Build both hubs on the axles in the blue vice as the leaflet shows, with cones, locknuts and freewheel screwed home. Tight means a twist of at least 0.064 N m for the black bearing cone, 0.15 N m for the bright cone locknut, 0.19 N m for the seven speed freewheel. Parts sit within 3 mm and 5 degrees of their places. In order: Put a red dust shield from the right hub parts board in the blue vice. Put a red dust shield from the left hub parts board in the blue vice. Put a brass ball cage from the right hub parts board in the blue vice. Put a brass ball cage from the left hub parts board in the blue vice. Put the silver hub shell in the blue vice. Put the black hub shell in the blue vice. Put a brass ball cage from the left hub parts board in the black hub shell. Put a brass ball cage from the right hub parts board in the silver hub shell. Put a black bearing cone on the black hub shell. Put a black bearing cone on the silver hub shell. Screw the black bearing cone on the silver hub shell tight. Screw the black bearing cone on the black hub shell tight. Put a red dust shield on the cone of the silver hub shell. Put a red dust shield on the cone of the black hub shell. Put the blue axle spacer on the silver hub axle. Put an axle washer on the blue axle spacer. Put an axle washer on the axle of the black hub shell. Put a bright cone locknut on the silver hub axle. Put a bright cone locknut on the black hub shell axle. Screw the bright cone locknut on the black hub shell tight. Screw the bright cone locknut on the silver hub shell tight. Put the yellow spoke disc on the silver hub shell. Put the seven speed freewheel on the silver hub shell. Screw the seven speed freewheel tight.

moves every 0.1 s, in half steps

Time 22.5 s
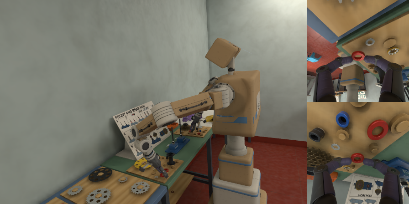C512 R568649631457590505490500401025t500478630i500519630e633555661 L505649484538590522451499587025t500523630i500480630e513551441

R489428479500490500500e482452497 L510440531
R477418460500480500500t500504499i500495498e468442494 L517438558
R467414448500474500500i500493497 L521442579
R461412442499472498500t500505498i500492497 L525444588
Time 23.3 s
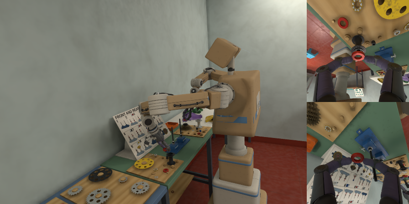C512 R554613610458590489525500403025t500478630i500519630e620533655 L513625516538590521451500587025t500522630i500480630e509543453

R461410437500470500500t500503498e464440461 L525446593
R463416441500472500500 L526448590e492472574
R465428444500474500500 L528446593
R466448450500476500500 L526444594
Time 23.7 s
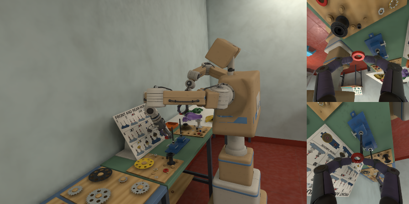C512 R547597598461590482543501410025t500478630i500519631e614522647 L517615535538590521452500587025t500522630i500481630e507538467

R473480465 L526446594
R481506481498494501500 L525446593
R490514492 L526446590
R498508497 L528448589
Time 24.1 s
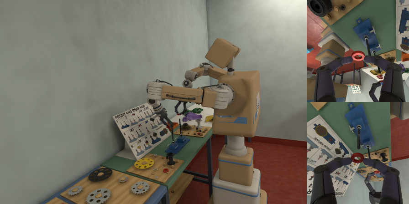C512 R542598594462590479548500412025t500478630i500519631e609522644 L522604554538590521452500587025t500522630i500481630e509532484

R502502499 L530462581
L528480567
L522500543
L517514520
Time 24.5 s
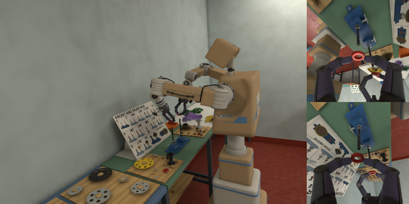C512 R543598594461590479547500412025t500478630i500519631e609522644 L527601567538590521452500588025t500522630i500481630e513530498

L512514504
L507506500
hold
hold
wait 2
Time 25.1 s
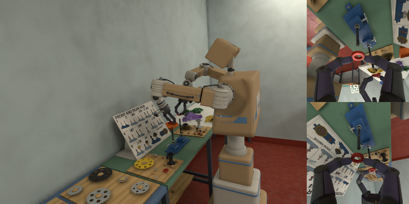C512 R542598594461590479547500412025t500478630i500519631e609522644 L527603567538590522451500587025t500522630i500481630e513531498

hold
R503508498501500497500 L503508498501500502500
R502520496502500496500 L503520498502500506500
R504536495504500495500 L503536498503500508500
R504548495504500495500 L503546498504500510500
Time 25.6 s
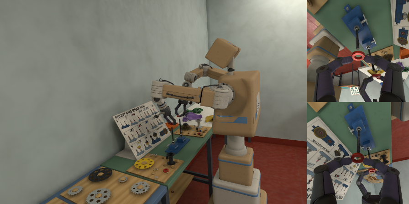C512 R543603594464591481547500412025t500478630i500519631e607524643 L528607567535591522452497588025t500522630i500481630e512534498

R502562496 L503558498
R502574499 L502564499
R502586499e485552502 L502576499t500495497i500507497
R504596500t500504498i500493497 L502586499t500497499i500504499
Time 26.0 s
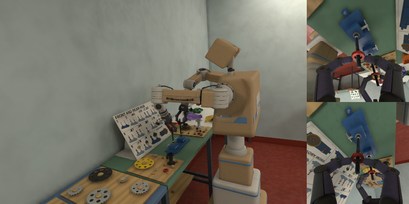C512 R543616594465592481548500412025t500478630i500519631e603533642 L528619567533591523452495587025t500522630i500481630e511542498

R503590498t500505498i500492496 L503582498t500496498i500506498
R503580498t500506498i500491496 L503572498t500495498
R502556499t500506497i500490495 L502552499i500508497
R503538501t500507497i500489495 L502536499t500494497i500509496
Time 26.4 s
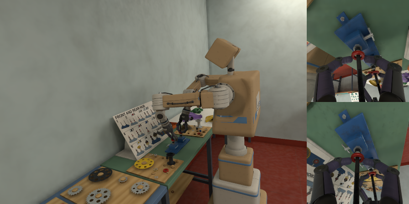C512 R543635593465592481548500412025t500478630i500519630e600545642 L528637567533591523452496588025t500522630i500480631e512551500

R504524500t500506497i500491495 L502520499t500497498i500506497
R503516498t500504498i500494497 L502518496i500506499
R500510500t500503499i500495498 L502516496t500495498i500506499
R500504500 L502506499i500507498
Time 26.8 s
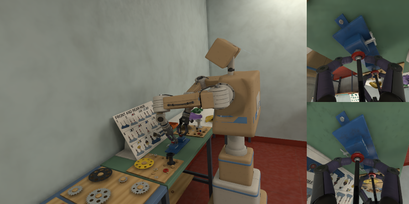C512 R543640594465592481547500412025t500478630i500519630e600548642 L528641567533591523452495587026t500523629i500480631e512554501

Li500508497
Lt500494498i500509496
Li500510496
Lt500493497i500511495
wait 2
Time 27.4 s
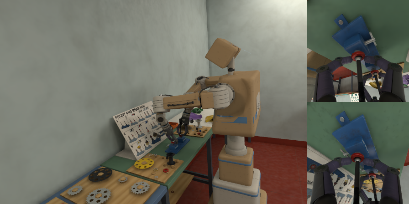C512 R543640594465592481547500412025t500478631i500519630e600548642 L528641567533591524452495587025t500522629i500480630e512554501

L503494498504500500500
L501488497509500499500
L501484497511500498500
L500486496509500499500t500495498i500508497
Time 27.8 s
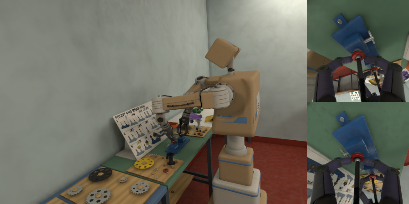C512 R543640594465592481547500412025t500478631i500519630e600548642 L527639567533590529452490587025t500522630i500481630e511554497

L502496496t500497499i500505499
L501504497
L502506499
L502504499
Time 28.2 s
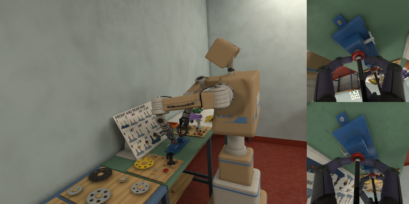C512 R543640594465592481547500412025t500478631i500519630e600548642 L527640567534589530452489587026t500523630i500481631e510555495

hold
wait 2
Rt500502499i500497499 Lt500498499i500502499
Rt500501500i500499500 Lt500499500i500501500
Rt500498500i500502500 Lt500502500i500498500
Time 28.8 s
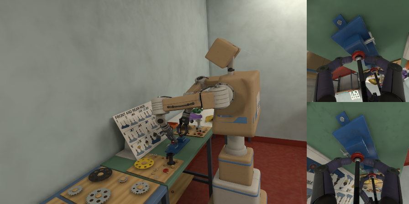C512 R543640594465592481547500412025t500478631i500520631e600548642 L527640567534589530452489587026t500523631i500480631e510555495

Rt500495500i500505500 L502498499t500505500i500496500
Rt500494500i500507500 Lt500507500i500492500
Ri500506500 Lt500503500
Li500496500
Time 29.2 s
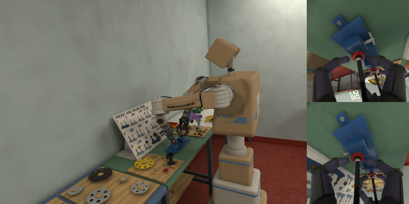C512 R543640594465592481547500412037t500472631i500526631e600548642 L527641567534589530452489587039t500529630i500473631e510555495

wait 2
Rt500501499
R507494500 L497494495
R516490507 L487490491
R531484516 L470484483t500498500i500502500
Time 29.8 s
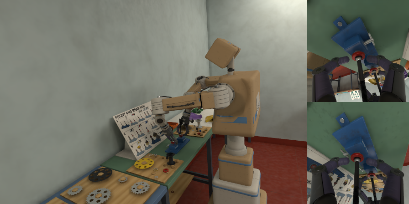C512 R544639594465592481547500412038t500473630i500527631e601548643 L526640566534589530452489587039t500528630i500473631e510555495

R547478525 L453478475500498500500
R564480538500502500500t500501500i500497499e551482543 L450478473499488498500
R575490552500506500500t500504499i500494498e566488553 L458488479499474498500
R584498563498510501500t500501500i500498499e586496557 L468496483501464497500
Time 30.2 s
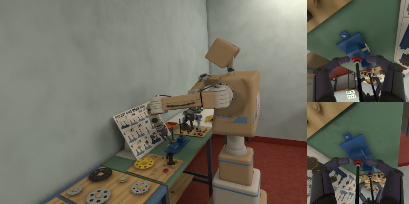C512 R556636602464592482546501411034t500474629i500525630e612545651 L516637562532589532444490582035t500526630i500474631e508553489

R587504566498512501500i500501501 L473500487501462497500
R585506567498510501500t500499501 L473500487498462497500
R586508569500510500500 L472502485498460497500
R586506569500510500500 L470500483499460498500
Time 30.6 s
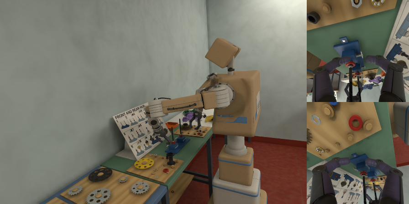C512 R573637616462591484539500408035t500474630i500525631e634546662 L510637559524589539423492564035t500526630i500475631e507555482

R584504565499512503500 L472500485499460498500
R584506565499512503500 L473500487500460496500
R585506567498510501500 L473500487501460497500e497502481
R579506561500510500500 L472502485499462498500e500502481
